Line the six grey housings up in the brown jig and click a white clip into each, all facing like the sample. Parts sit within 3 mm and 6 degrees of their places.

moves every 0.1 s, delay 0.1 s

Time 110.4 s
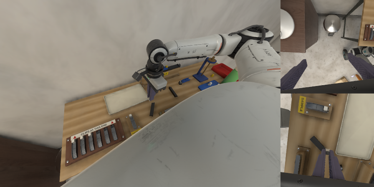C551 R511608325501600500449500586011e589537331 L362550215500600500583500556128e401494152 E465552

R447500468499466501500e436500518
R447500467500466501500
R448500466500466501500
R448501465499466500500
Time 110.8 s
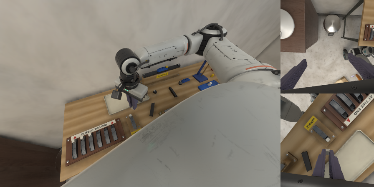C551 R488609312501600500413500550011e561538340 L362550215500600500583500556128e401495152 E465552

R448501466499467501500
R448503466500467501500
R448507467500466501500
R450512470500468501500
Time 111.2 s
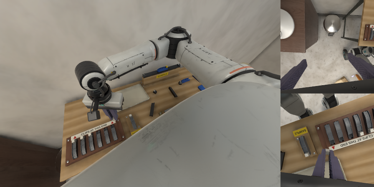C551 R465610297501600500400501501011e532539337 L362550215500600500583500556128e401495152 E465552

R455514475500472501500
R467512484500480501500
R480509492500488501500
R491505497499494501500
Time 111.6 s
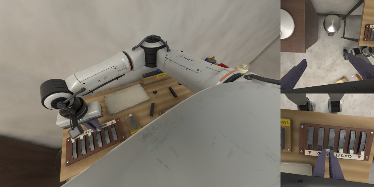C551 R448615287501600500407501464011e511542329 L362550215500600500583500556128e401495152 E465552

R497502499
hold
hold
R501500500501500500500
R502500499502500501500
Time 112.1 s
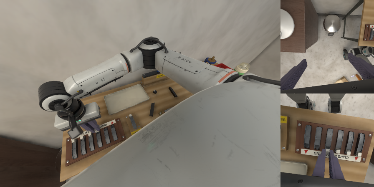C551 R447616287500600500408500461011e510543327 L362550215500600500583500556128e401495152 E465552

R501502499
R500504500
R500508500
R500511500
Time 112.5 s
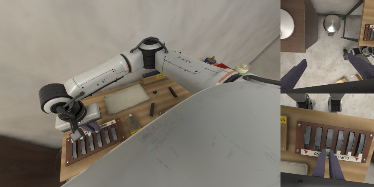C551 R447617287499600501408500461011e510543327 L362550215500600501583500556128e401495152 E465552

R500513500
R500514500
R500513500
R501515500
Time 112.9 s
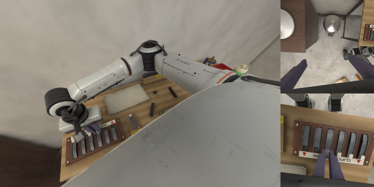C551 R447621287499600501408500461011e509545327 L362550215500600501583500556128e401495152 E465552

hold
R501514500
R501506500
R501497500
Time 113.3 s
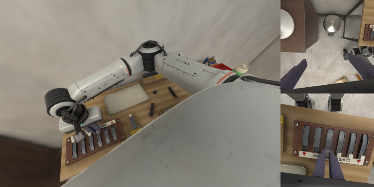C551 R446621287499600502408500461011e509545327 L362550215500600501583500556128e400495152 E465552

R501495500
hold
hold
R500500501
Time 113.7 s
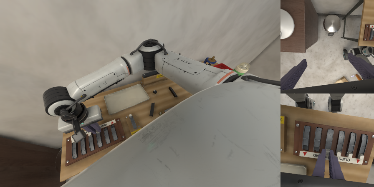C551 R447619286499600501408500461011e510544327 L362550215500600501583500556128e401495152 E465552

hold
R500503501
R499505501500500500513
R499505501
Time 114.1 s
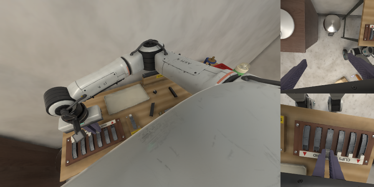C551 R447620287499600501408500461011e510544327 L362550215500600501583500556128e401495152 E465552

hold
hold
R500501500
hold
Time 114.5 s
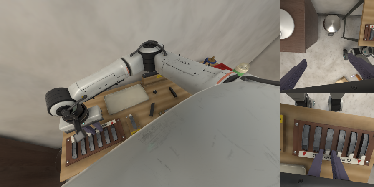C551 R447621287499600501408500461024e510545327 L362550215500600500583500556128e401495152 E465552

R500498499
R500493500
R500487500
R504482502500502500500
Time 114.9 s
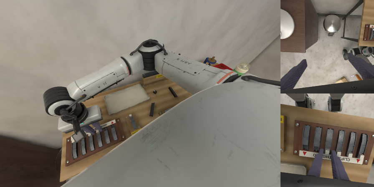C551 R447619287499600501408500461024e510544327 L362550215500600501583500556128e401495152 E465552

R509480506500503500500
R522485514499507500500
R535492522499511500500
R545497531499515501500
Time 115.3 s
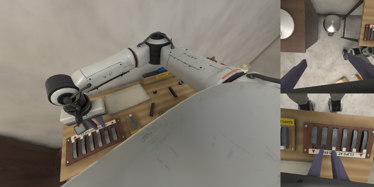C551 R454612291499600501405499469024e515540331 L362550215500600501583500556128e401495152 E465552

R550499537499517501500
R552500540499517500500
R552500541499518500500e567495509
R553501542500518500500
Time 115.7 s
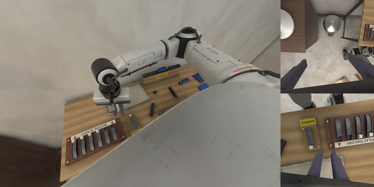C551 R476611307497600500400497493024e541540339 L362550215500600501583500556128e401495152 E465552

R553500542500518500500
R553500541499517500500
R553500540500517501500
R554500538500518501500
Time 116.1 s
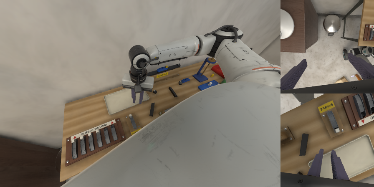C551 R499611325495600500402495520024e573538337 L362550215500600501583500556128e401495152 E465552

R555500536500518500500
R556500533500518500500
R557500531500518500500
R558500529501518501500
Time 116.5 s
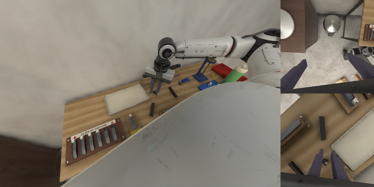C551 R523611340494600501412494546024e598537325 L362550215500600501583500556128e401495152 E465552

R559500526501517501500
R560500523500517501500
R561500521500518501500
R563500519501518500500e524498464
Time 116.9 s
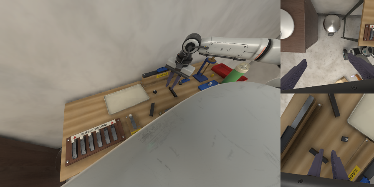C551 R550611351492600503427492568024e615535308 L362550215500600501583500556128e401495152 E465552

R563500516501517500500e520501466
R563499515501517500500e516500468
R564499514501518501500e512498472
R565500513501518501500e510499474
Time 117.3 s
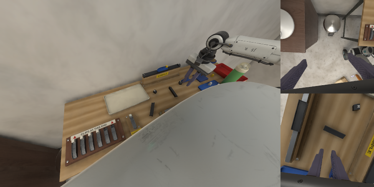C551 R578610358492599506448490585024e623534292 L362550215500600501583500556128e401495152 E465552

R565501512501518500500e507500480
R565504513501518500500e504500487
R564507514502517500500e502500494
R560511515502516500500e500500501
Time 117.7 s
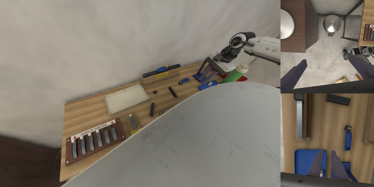C551 R606611363492599510473488596024e627534284 L362550215500600501583500556128e401495152 E465552

R553514514501515500500e499502506
R538513512501511499500e498503509
R522510509501506499500
R509505505
